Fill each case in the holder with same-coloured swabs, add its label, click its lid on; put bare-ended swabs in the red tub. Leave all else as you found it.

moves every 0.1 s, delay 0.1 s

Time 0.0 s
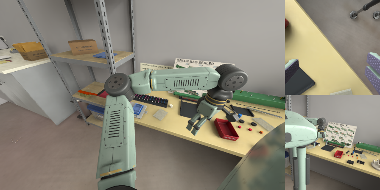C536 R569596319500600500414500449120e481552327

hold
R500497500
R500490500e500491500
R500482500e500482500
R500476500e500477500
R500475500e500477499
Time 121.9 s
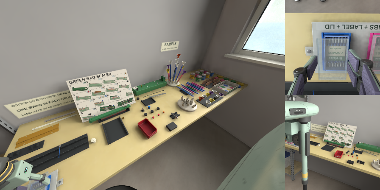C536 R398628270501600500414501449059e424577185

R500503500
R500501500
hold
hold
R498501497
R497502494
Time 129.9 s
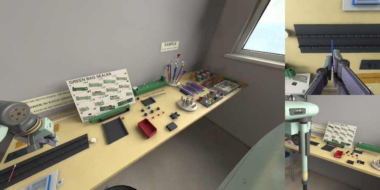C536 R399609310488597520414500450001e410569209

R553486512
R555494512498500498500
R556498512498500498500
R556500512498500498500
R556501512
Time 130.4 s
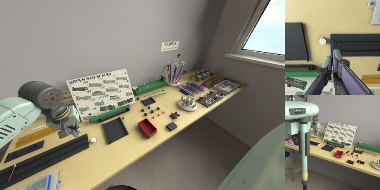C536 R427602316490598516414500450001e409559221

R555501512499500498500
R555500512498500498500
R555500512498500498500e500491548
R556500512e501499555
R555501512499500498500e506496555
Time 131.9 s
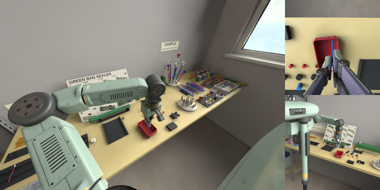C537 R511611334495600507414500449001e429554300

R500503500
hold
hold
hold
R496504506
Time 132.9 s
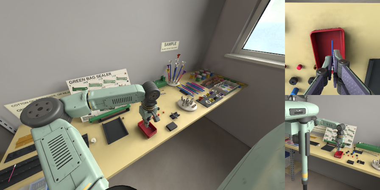C536 R507624342496600507414500449001e427561302

R501528500
R500518499501500500510
R500509499500500500503
hold
hold
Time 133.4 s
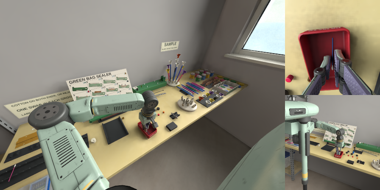C536 R507635342496600507414500449008e427567303

R500498500
R500494500
R500489500
R500485500
R500480500
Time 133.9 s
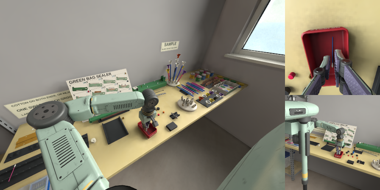C536 R507631342496600507414500449008e427565303

R500469500
R500457501
R500453500
R500455500
R500464500
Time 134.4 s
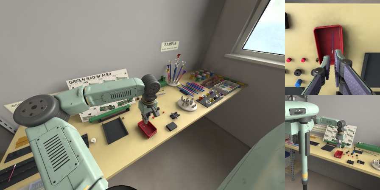C536 R507611342496600507414500449008e428557300

R501476500
R501489500
hold
hold
hold
B500502500
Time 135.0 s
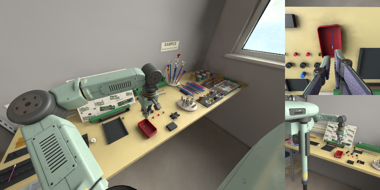C536 R507602342496600507414500449008e429552299

B500508500
R499500500 B500517501
B501525501
B501531501
B501534501
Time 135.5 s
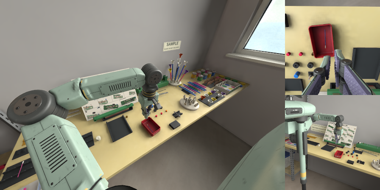C536 R507602342495600507414500449008e430552300

B501536501
B501535501
B501532501
B501527500
B501519500
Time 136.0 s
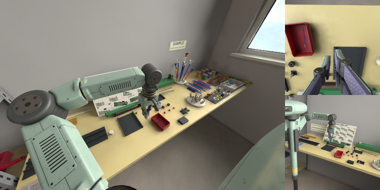C536 R507602342496600507414500449008e430552300

B500510500
hold
hold
hold
hold
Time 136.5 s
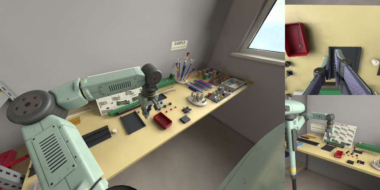C536 R507602342496600507414500449008e429552299

hold
hold
R500491500
R500480500
R500465500
R497456499
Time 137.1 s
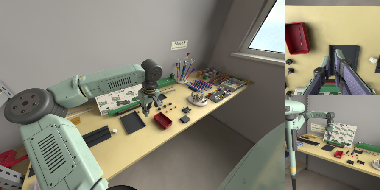C536 R507596342496600507414500449008e429550299

R484465494
R467481489501500501500
R454497486
R450508484501500501500
R447512483501500501500e467520456
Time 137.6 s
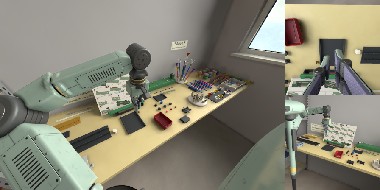C536 R492584337495599509414500449008e423547289

R446511483501500501500e473508446
R447509483501500501500e478504443
R447509483501500502500e483502441
R447510483501500502500e487507444
R447510483501500501500e492507445
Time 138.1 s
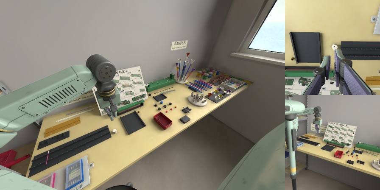C536 R463590328493599512414500449008e409553259

R447509483501501501500e496506446
R447508483501501502500e497512452
R447509483502500502500e502510456
R448510484e505505456
R448509483501500501500e505509462
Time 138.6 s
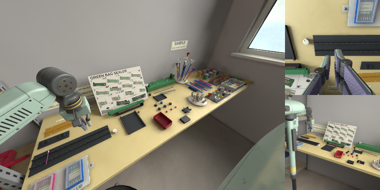C536 R433595318492599515413500450008e406559231

R446509483502500501500
R446509483
R448510483501500502500
R449515484501500502500
R452522485502500502500
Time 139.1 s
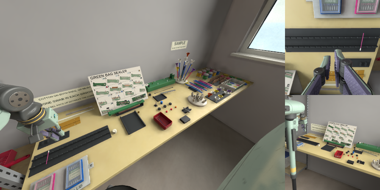C536 R404601309491598517413500450008e409568214

R457531487
R464538489501500502500
R470543491501500502500
R475544493502500502500
R484534496
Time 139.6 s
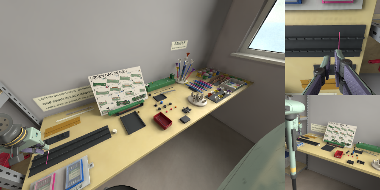C536 R384620302489597520413500451008e411581205

R491524498
R497511499
hold
hold
R500500501
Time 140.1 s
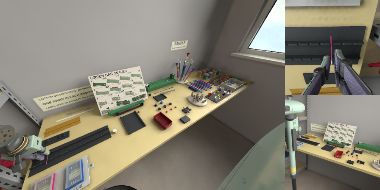C536 R380629301488597521413500451008e412587203

R500501501
R501506500
R503511500
R502510500
R500507500500500500492
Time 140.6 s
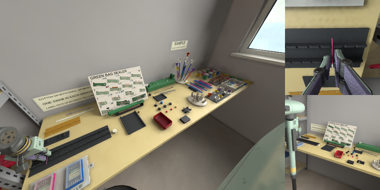C536 R381632302488597521413500451008e412588203

hold
R500502500
R500502500
hold
hold
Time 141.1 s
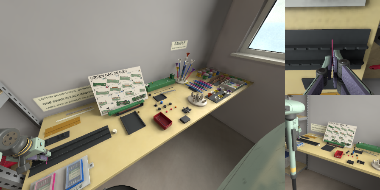C536 R380633301488597521413499451001e412589203

hold
R500501500
R500499500
R500491500
R500481501
R501468501
R504458501
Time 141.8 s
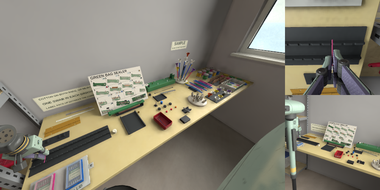C536 R380627302488597521413500451001e412587203

R514455505
R526458510499500499500
R536466514
R542474516499500499500
R546484517499500499500
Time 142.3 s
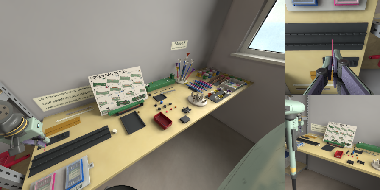C536 R393606306488597520413499450001e410573207

R550492518499500499500
R551497519498500498500
R550499519
R550500519499500499500
R550501518499500499500
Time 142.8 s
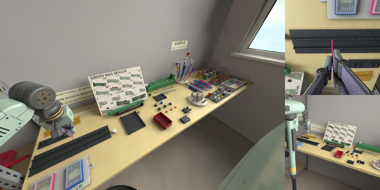C536 R420602316489598517413499450001e407565219

R551500519499500499500
R551500519499500498500
R551500519499500498500
R550501518
R550500519499500499500
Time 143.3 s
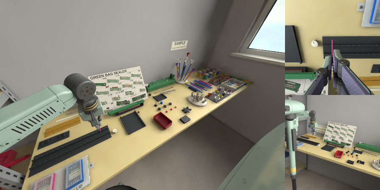C536 R448602326491598515413499450001e406556239

R551500519
R549500519499500499500
R551500519499500498500e512502556
R550500519e515506556
R551500519499500499500
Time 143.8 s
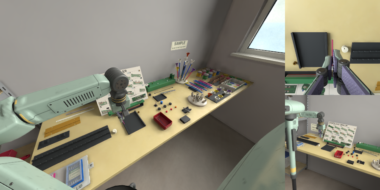C536 R476602336492599512414500450001e412550267

R551500519499500499500e526498552
R550500518e527508552
R550500519499500499500e531504548
R550500519
R551501519500500499500
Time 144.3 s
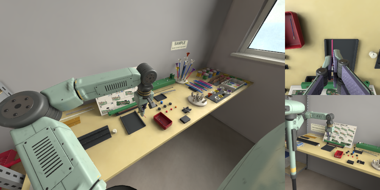C536 R504602347493599510414499449001e427550296

R549503518500500498500
R548509518499500498500
R548515518
R543525516500500499500
R533532512500500499500
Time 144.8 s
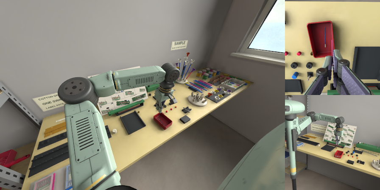C536 R531607356494600508414499449001e449550315

R519533508
R507528503
R500518501
R499509500
R499503500
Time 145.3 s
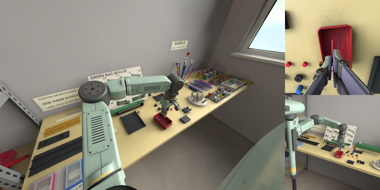C536 R538621359495600508414500449001e457557322

hold
hold
hold
R500507500
R500515500
R500523500
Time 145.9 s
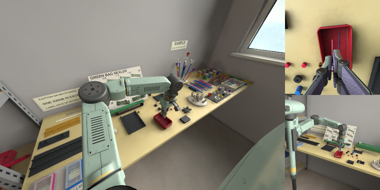C536 R538623359495600508414500449001e457558322

R500526500
R500522500
R500515500500500500510
R500507500500500500503
hold
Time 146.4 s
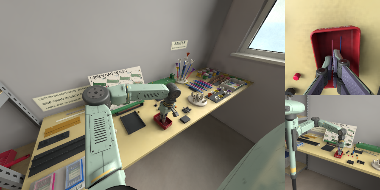C536 R538634359495600507414500449003e457563324

hold
R500498500
R500494500
R500489500
R500485500
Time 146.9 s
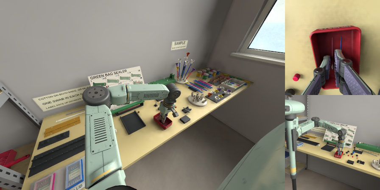C536 R538633359495600507414500449008e457563324

R500481500
R501472499
R502462497
R506456490
R510457483500500500540
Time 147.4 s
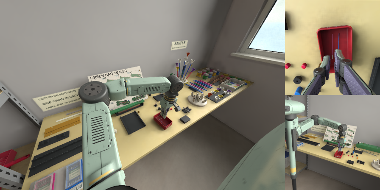C536 R539620359495600508414500449008e457556322

R513463478500500500540
R515468476500500500540e507490499
R512477480499500500540e507503504
R507486487499500500540e506506505
R503494494499500500540e503501502
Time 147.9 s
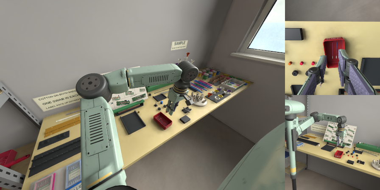C536 R545601348496600508414500449027e460549321

R501498498500500500540e502498500
R500501500500500500540
R500501500500500500536
hold
hold
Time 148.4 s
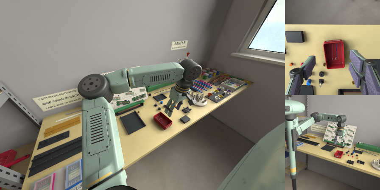C536 R546599346496600508414500449072e461550321

hold
hold
hold
hold
hold
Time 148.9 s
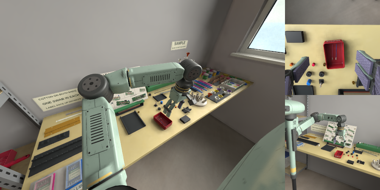C536 R546599346496600508414500449090e461550321

hold
hold
hold
hold
hold
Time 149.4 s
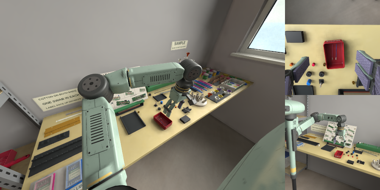C536 R546599346496600508414500449090e461550321

done
